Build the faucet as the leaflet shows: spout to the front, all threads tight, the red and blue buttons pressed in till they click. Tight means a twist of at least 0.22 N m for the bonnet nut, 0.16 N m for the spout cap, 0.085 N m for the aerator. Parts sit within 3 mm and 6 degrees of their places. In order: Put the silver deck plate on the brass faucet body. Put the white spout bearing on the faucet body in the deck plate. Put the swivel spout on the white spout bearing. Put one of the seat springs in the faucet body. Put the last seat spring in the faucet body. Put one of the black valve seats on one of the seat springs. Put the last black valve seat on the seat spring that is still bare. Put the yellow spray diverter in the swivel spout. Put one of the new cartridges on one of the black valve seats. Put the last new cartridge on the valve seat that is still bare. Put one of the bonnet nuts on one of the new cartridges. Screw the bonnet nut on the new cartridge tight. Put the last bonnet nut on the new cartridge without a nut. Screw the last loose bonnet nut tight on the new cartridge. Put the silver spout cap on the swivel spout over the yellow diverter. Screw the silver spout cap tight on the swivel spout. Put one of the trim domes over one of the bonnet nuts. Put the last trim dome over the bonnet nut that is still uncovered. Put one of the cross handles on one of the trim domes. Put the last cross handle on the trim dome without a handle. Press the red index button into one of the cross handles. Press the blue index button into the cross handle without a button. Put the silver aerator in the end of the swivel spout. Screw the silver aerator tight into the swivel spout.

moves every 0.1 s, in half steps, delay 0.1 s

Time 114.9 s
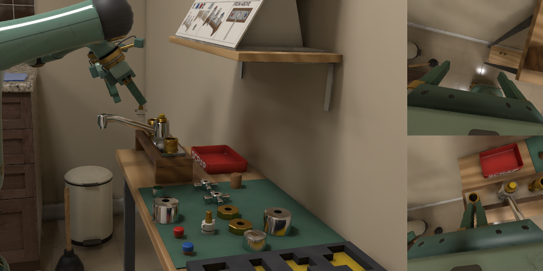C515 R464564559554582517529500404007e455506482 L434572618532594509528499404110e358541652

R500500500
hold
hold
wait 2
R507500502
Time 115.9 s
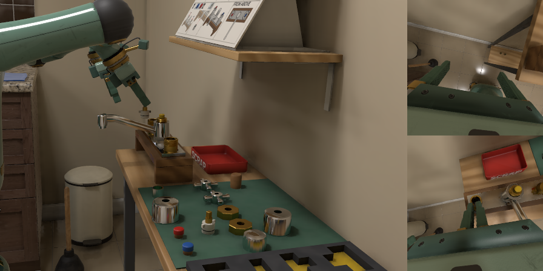C515 R468565561554582517529500404007e456507483 L434572618533594509528499404110e358541652

R519500507
R507498504
hold
hold
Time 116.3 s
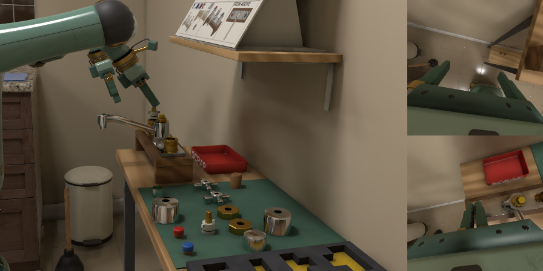C515 R473565563555582517530500404007e456508484 L434572618532594509528499404110e358541652

R499500498
R500504500
R498508501
R498510501
R498510501
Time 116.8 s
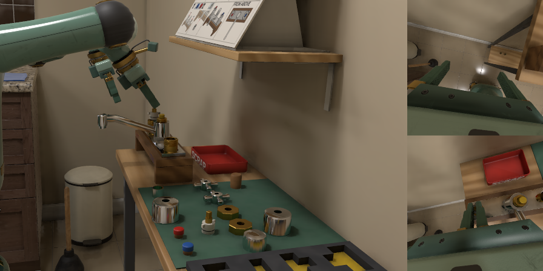C515 R473566563555582517530500404007e456509484 L434572618532594509528499404110e358541652

R499508498
R499508498
R500510500
R498512501
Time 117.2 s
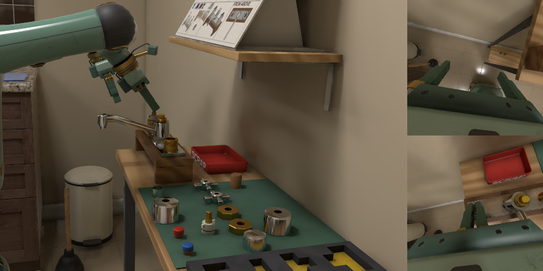C515 R473568563555582517530500404007e456510484 L434572618533594509528499404110e358541652

R499510498
R499508498
R500504500500502500500
hold
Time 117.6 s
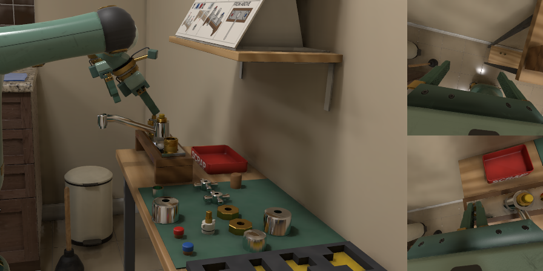C515 R473571563555582517530500404007e456512484 L434572618533594509528499404110e358541652

R500500500500500500500
hold
hold
hold
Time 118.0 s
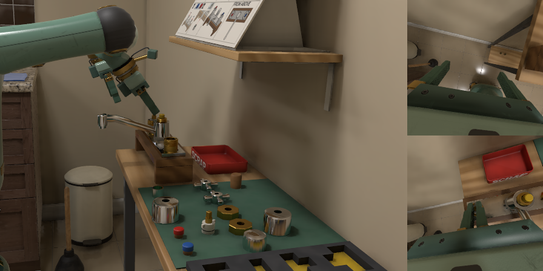C515 R473571563555582517529500404007e456512484 L434572618533594509528499404110e358541652

hold
hold
R500500500500500500515
R498500501500500500512
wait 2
R499498498
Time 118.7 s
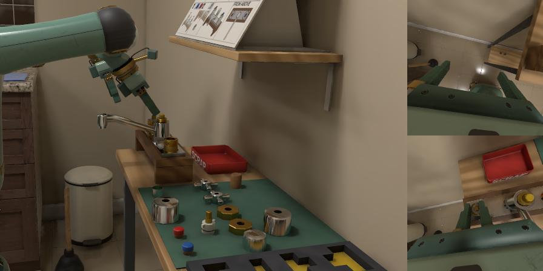C515 R473571563555582517529500404019e456512485 L434572618532594509528499404110e358541652

R499488498
R499474498
R499470488
R498472473498498501500
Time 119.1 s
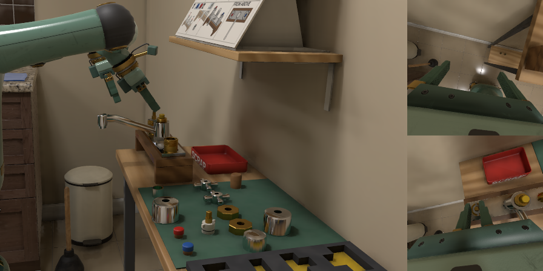C515 R473567563555582517529500404019e456510484 L434572618533594509528499404110e358541652

R500476450500496500500
R503482424500494500500
R506488407500492500500
R508492400500490500500
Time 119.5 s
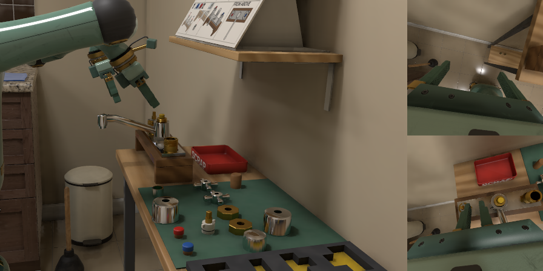C515 R473563549555582519533500406019e458506473 L434572618533594509528499404110e358541652

R511498397498490501500
R513502396498490501500
R518506397498488501500
R522508396500488500500
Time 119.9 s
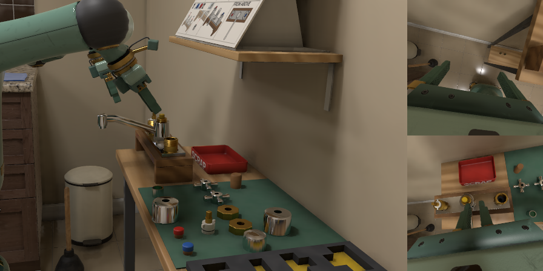C515 R476562527553582523541500409019e458507447 L434572618533594509528499404110e358541652

R524512397501488502500
R525514399498486501500
R530516402498486501500e443530398
R532518403500486500507e435528406
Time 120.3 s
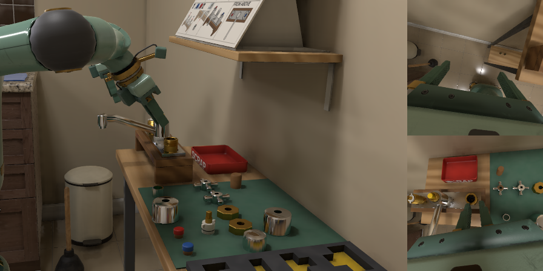C515 R482565504550582529550500413019e450514420 L434572617533594509528499404110e358541652

R535520404500486500500
R535522404500488500500
R537524406500488500500
R538526408498488501500
